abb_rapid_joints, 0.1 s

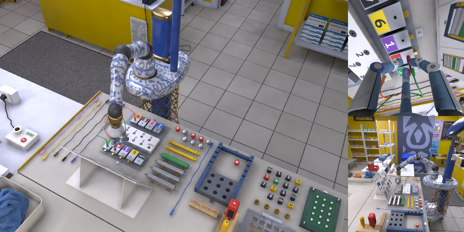R joints -7 53 20 70 -22 59 77, 623 171 923, 4 -4 -100, 69 -72 6, 16, tips 0 -16 147, 14 8 147, -14 8 147. Torso joints 573. Base. Camera 1516 963 2382, -62 -31 -72, -49 87 4
MoveAbsJ [-7.0,53.2,20.0,70.1,-22.4,58.7,77.0], vmax, fine, tool0;
g_MoveTo 16.4;
Set_thumb [0.0,-16.1,146.8];
Set_index [14.1,8.2,146.8];
Set_middle [-14.1,8.1,146.6];
Set_torso [573.0];
Set_base [0.0,0.0,0.0];

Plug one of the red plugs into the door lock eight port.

MoveAbsJ [-7.8,48.3,21.2,71.5,-21.3,62.5,78.2], vmax, fine, tool0;
g_MoveTo 18.2;
Set_thumb [0.0,-16.1,146.9];
Set_index [14.3,8.5,146.9];
Set_middle [-14.5,8.7,146.8];
Set_base [-0.2,-0.2,0.0];
